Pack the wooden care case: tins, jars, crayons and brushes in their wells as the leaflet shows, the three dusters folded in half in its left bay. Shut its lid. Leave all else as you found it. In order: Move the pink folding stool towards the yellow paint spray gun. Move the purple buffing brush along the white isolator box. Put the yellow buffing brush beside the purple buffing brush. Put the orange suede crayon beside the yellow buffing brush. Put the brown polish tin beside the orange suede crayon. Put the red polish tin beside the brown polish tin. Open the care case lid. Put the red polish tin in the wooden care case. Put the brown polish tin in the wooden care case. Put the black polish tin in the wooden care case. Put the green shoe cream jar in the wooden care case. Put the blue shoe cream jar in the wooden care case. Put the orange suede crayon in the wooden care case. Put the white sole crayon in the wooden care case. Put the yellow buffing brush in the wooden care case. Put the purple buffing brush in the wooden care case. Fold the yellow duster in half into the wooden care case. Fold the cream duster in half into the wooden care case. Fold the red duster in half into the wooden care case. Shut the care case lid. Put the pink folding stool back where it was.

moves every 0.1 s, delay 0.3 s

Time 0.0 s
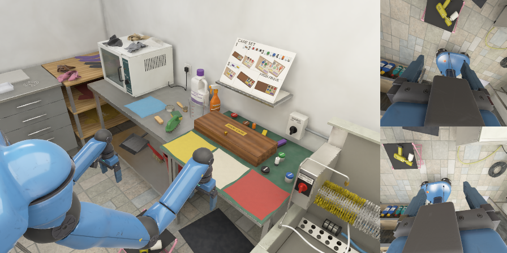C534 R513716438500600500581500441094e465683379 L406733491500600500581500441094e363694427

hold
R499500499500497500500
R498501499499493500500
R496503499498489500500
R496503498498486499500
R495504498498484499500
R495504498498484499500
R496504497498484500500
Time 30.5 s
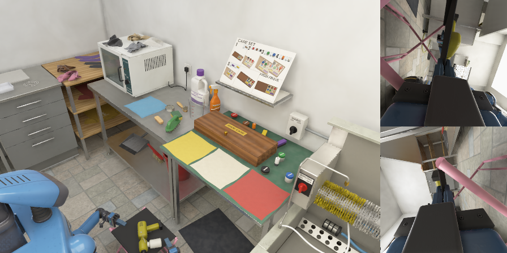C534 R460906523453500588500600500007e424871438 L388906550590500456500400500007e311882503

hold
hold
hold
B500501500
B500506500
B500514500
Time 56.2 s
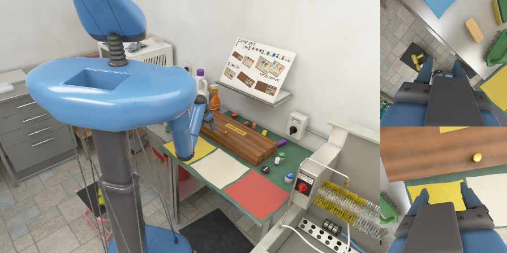C534 R529740611524594524570500428080e495726532 L409737647509594533597500475050e389725562

hold
hold
hold
hold
hold
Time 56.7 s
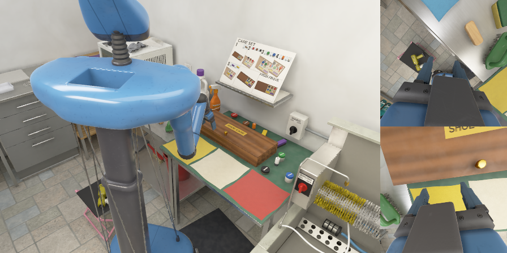C534 R530740613524594524570500429080e496726533 L410737648508594533597500476050e390725563

B501499501
B505492507
B513481516
B522470525
B528462532
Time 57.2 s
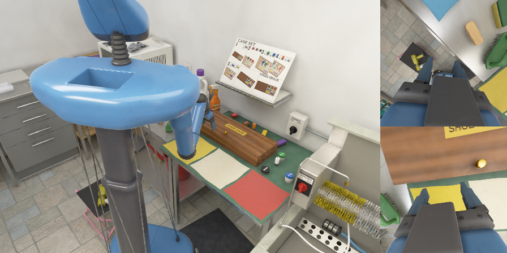C534 R530740613524594524570500429080e496726533 L410737648508594533597500476050e390725563

B531457535
B531456536
B529460534
B525466530
B520473523
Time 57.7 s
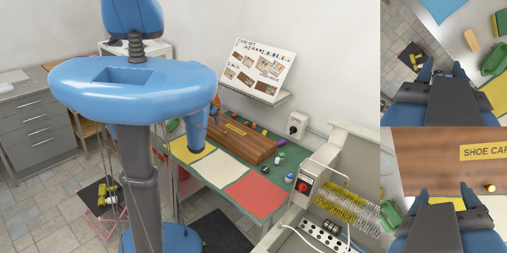C534 R537740630522594527577500436080e511726548 L414737653505594534599500486050e403725566

B511485513
hold
hold
hold
hold
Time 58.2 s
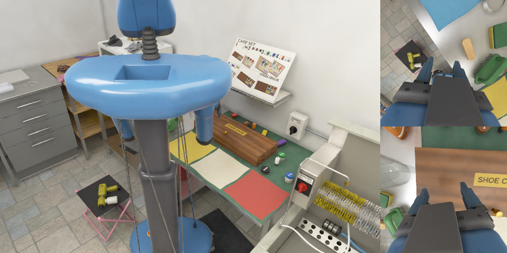C534 R541738647520594529583500444080e526726564 L416736658502594535600499496050e416724573

hold
hold
hold
hold
hold
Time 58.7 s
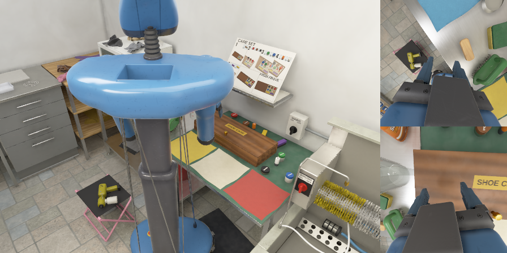C534 R541738647519594529583500444080e526726564 L417736658502594535600499496050e417724573

hold
R509501492500501500480 L499501500
R521502484500503500500
R532503478500504500500
R539504474499504500500
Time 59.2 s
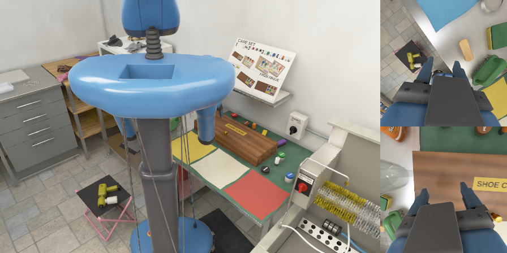C534 R543739648519594529583500444080e526726563 L418736659502594535600500496050e417724573

R542505472499504501500
R541505472499505501500
R540504472499505500500
R539503472499505499500
R539503471499505500500
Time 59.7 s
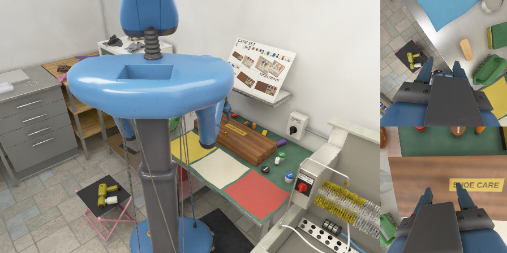C534 R560740635520594527579501439060e529728556 L418736659502594535600500496050e417724573

R540504471499504500500
R541504472499504500500
R541504473499504500500
R541504473499503500500
R540505472499502500500
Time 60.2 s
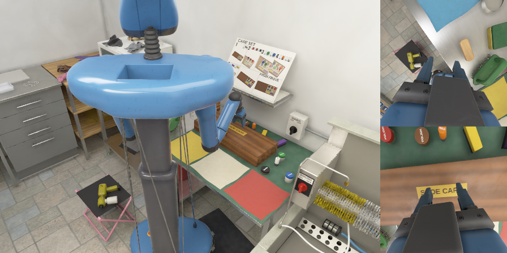C534 R581740618522594525573501432060e532728551 L418736659502594535600500496050e417724573

R540505472499502500500
R540505473499502500500
R541505472498502500500
R540505473
R538505475499502501500
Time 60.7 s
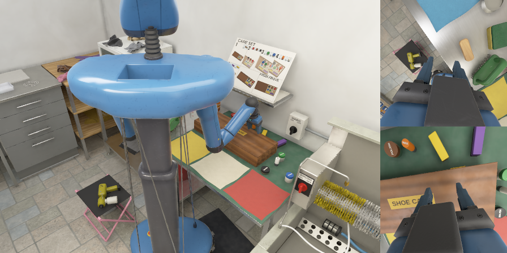C534 R605742601522595522569501428060e540727549 L418736659502594535600500496050e417724573

R534504478
R527504482
R520503487
R511502494
R504502499
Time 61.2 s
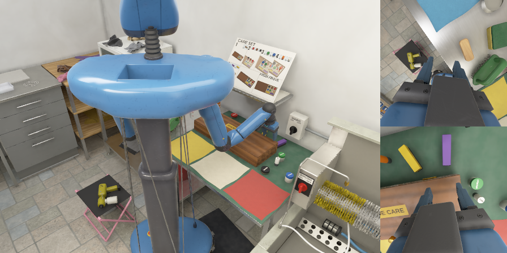C534 R623743588522595520567501426060e549725549 L418736659502594535600500496050e417724573

R502503501499501500500
hold
hold
hold
hold
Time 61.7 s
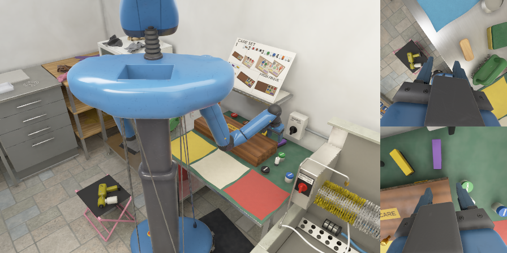C534 R628743584522596520567500426060e552724549 L418736659502594535600500496050e417724573

R502503501
R502504502
R503504502
hold
hold
hold
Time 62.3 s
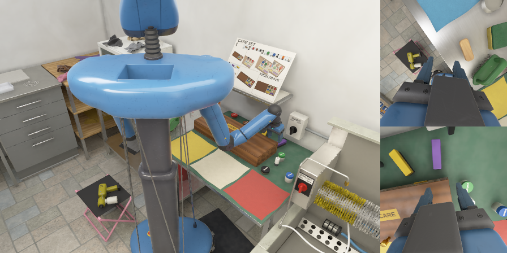C534 R628744584522596519567500426060e552724549 L418736659502594535600500496050e417724573

R507504504501501499500
R513506508501502499500
R518507510501503499500
R522509512502504498500
R522512513502504498500
R520513513501503498500
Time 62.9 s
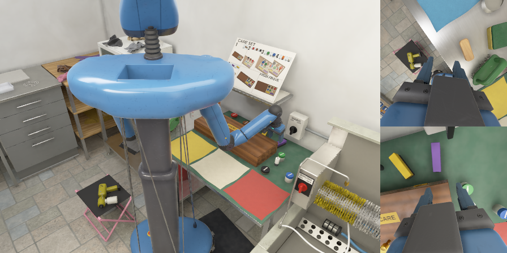C534 R631745586523595520566500425060e553724549 L418736659502594535600500496050e417724573

R515516513501502499500
R510520514
R508521515500501499500
R508522515500502499500
R508521515500503500500
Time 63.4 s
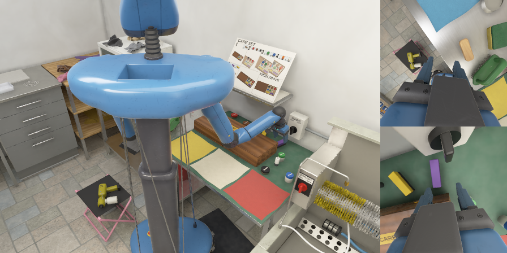C534 R641750592527594521561500421060e558721552 L418736659502594535600500496050e417724573

R507521516500504500500
R507520513500503500500
R506520509
R505517506
R504513505
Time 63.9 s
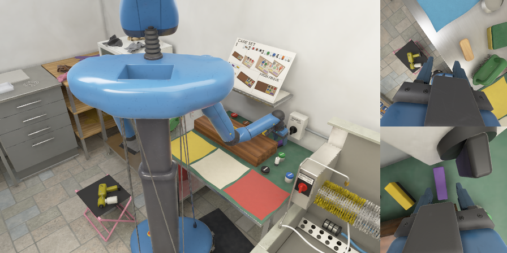C534 R644762601528594520557500418060e560720556 L418736659502594535600500496050e417724573

R504508503
hold
hold
hold
R502503501500500500495
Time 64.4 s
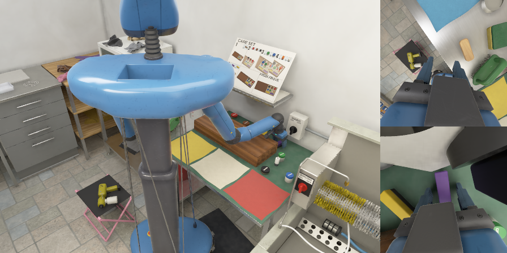C534 R645767603529594520556500417060e561719557 L418736659502594535600500496050e417724573

hold
R502503502
R502503502500500500495
hold
R502503501500500500495
hold
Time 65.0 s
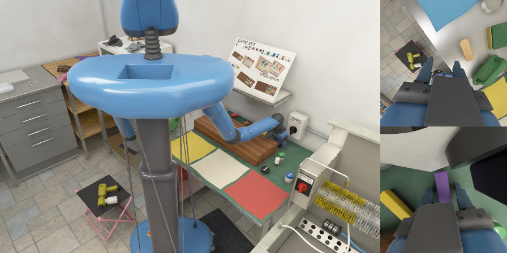C534 R645767603529594520556500417050e561719557 L418736659502594535600500496050e417724573

R503503501500500500495
hold
R502503502500500501495
hold
R502503502500500500495
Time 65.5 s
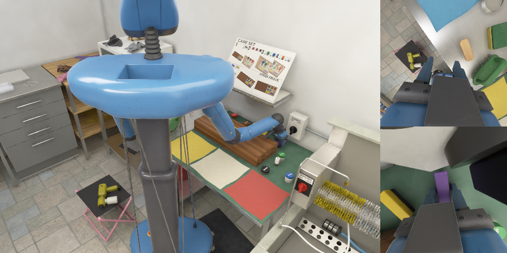C534 R645767602529594520556500417040e561719557 L418736659502594535600500496050e417724573

hold
R502504501499500500495
hold
R502505502500500500495
hold
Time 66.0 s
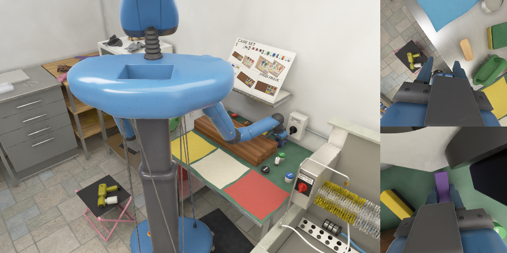C534 R645767603529594520556500417029e561719557 L418736659502594535600500496050e417724573

hold
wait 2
R501496497
R501488490500499501500
R507489479500495501500
R515495471500493501500
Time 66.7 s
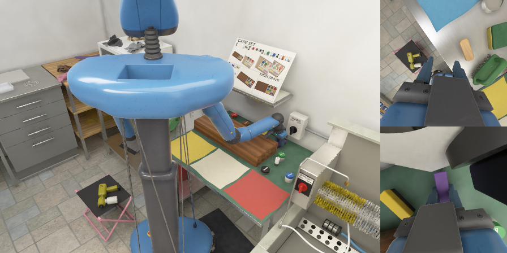C534 R645766602529594520557500418028e560720556 L418736659502594535600500496050e417724573

R523499468500495500500
R528501470
R530503472499500500500
R531503473
R533504475
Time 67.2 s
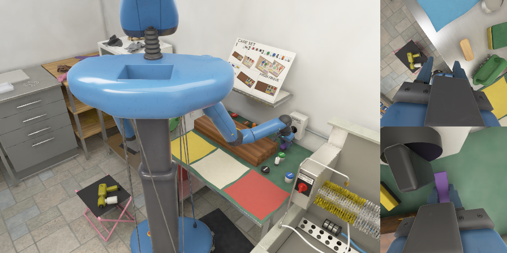C534 R652762588526594522563501422028e564719552 L418736659502594535600500496050e417724573

R535504477
R536504478
R537505480
R535508482
R532511485
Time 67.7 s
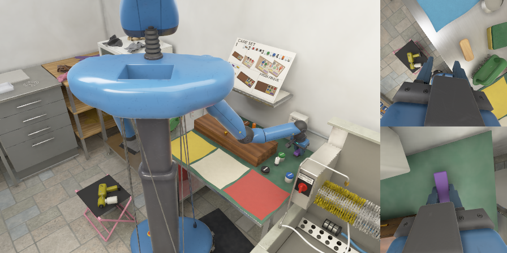C534 R668762574526594521563500422028e576711548 L418736659502594535600500496050e417724573

R521515492
R511518498
R507516499
hold
R506509500
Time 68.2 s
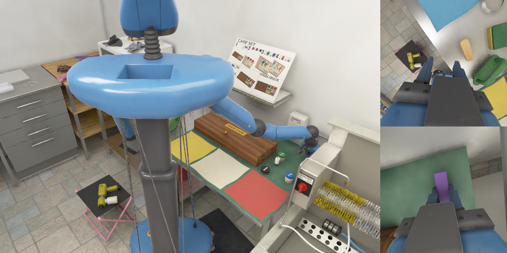C534 R681766567528594521563499422028e592697546 L417736659502594535600499496050e416724573

hold
hold
R504508502502500503500
R501507503
R498507506502499504500
R496508508
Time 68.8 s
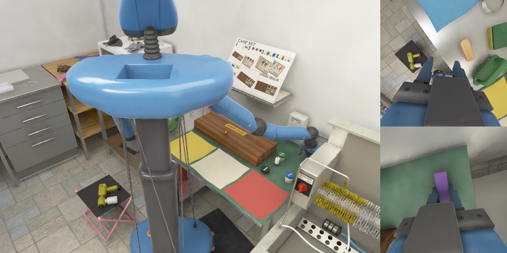C534 R681767566528594520563498422028e592697546 L417737659502594535600500496050e417724573

R496508508
R497509507
R499509506
R501509505501500502500
hold
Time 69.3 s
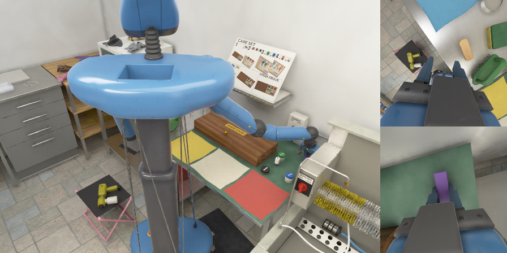C534 R680767568526594522563501422028e590699546 L418736659502594535600500496050e417724573

hold
R506505502499500500500
hold
R505505502500500500500
hold
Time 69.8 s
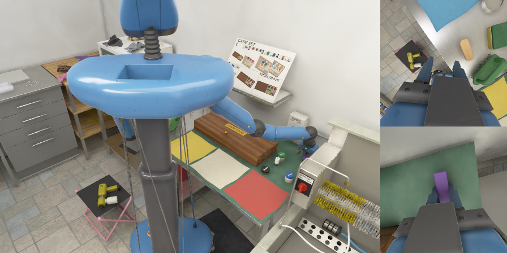C534 R679767569526594522563501422028e590700547 L418736658502594535600500496050e417724573

hold
R504505501500500501528
hold
hold
hold
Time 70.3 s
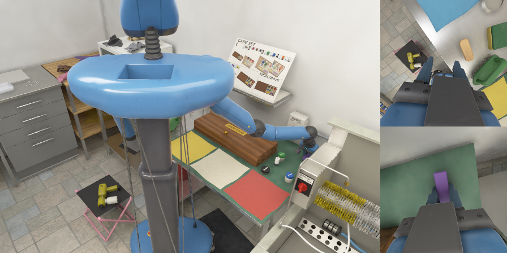C534 R679767569526594522563501422028e590700547 L418736659502594535600500496050e417724573

hold
hold
hold
hold
R504502502
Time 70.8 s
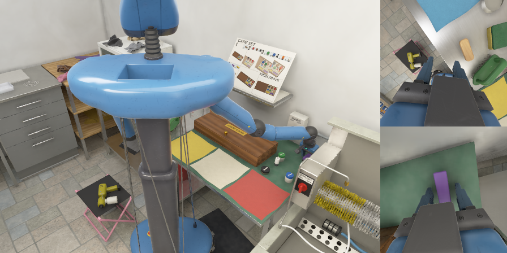C534 R679767569525594522563501422056e590699547 L418736659502594535600500496050e417724573

R499495501501500501500
R492489502
R482488507501499499500
R473490513502497497500
R468494517503496496500
R467498521503496496500
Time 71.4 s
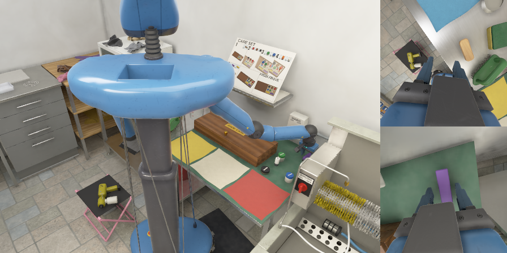C534 R676764569525594523563502422056e587703546 L418736659502594535600500496050e417724573

R470501525503496497500
R474503529502495498500
R476504531502494498500
R476505533503494498500
R476504533503494498500
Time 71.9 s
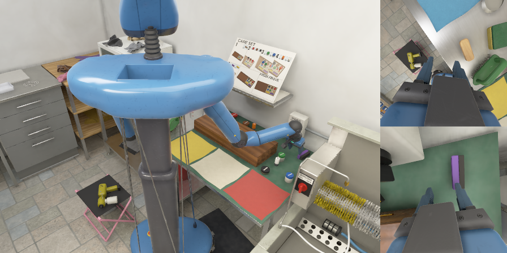C534 R659759578530591529568501427056e567718547 L418736659502594535600500496050e417724573

R476503532502494499500
R477503533502494499500
R479504534501493499500
R481504535501492500500
R482504537501491500500
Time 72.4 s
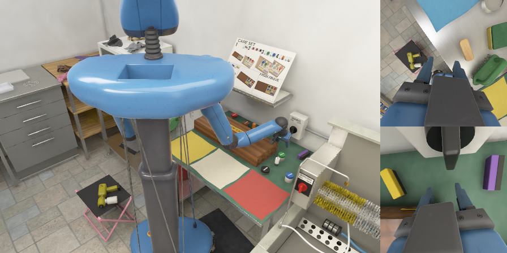C534 R644759595529589536576501435056e556723549 L418736659502594535600500496050e417724573

R482503538500491500500
R482503537500491500500
R482504536499491501500
R484507533497492502500
R490513523494495503500
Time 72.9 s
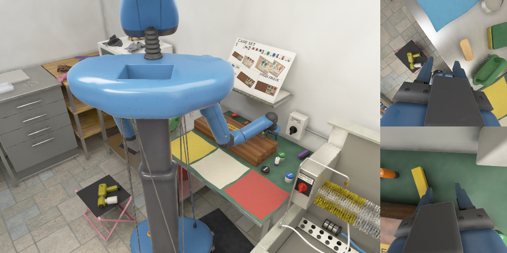C534 R631760616524588542586501449056e552723555 L418736659502594535600500496050e417724573

R496518513492497504500
R500519506493499504500
R503516503495500503500
R503510502497500502500
R502504502
